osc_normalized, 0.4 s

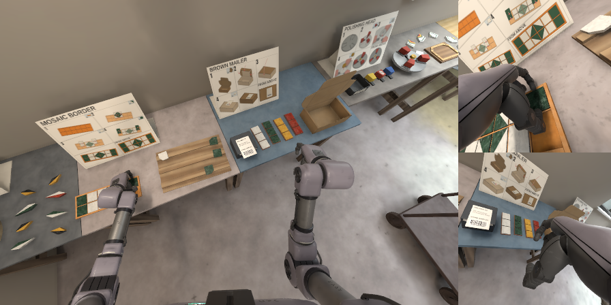R 421 -290 257, 0 0 -100, 98 -17 0, 32, tips 16 14 110, 24 79 111, 5 43 74, -11 40 66, -27 38 60. L 412 508 7, 1 1 -100, -90 -44 -2, 27, tips 15 -17 109, 23 -73 110, 5 -45 63, -12 -43 56, -28 -41 51. Base. Head -2 68. Camera 217 -2 881, 37 -1 -93, -3 -100 0

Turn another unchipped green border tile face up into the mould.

[0.000, 0.000, 0.000, 0.000, 0.000, 0.000, 0.33, 0.000, 0.000, 0.000, 0.000, 0.000, 0.000, 0.000, 0.000, 0.000, 0.000, 0.000, 0.000, 0.000, 0.000, 0.000, 0.000, 0.005, 0.021, 0.000, 0.000, 0.000, 0.39, -0.001, 0.054, 0.007, 0.006, -0.044, 0.013, 0.000, 0.000, 0.000, 0.000, 0.000, 0.000, 0.000, 0.000, 0.000, 0.000, 0.000, 0.000, 0.000, 0.000]
